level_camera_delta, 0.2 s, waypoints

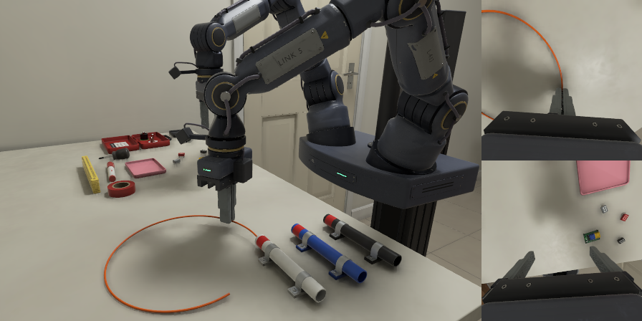R -78 173 812, 0 100 0, -39 0 92, 110. L -27 277 524, 0 100 0, 51 0 86, 1. Camera 305, 0 31 95, 100 1 0

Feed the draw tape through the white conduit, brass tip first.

R500500500500500500500 L514501477500502500499
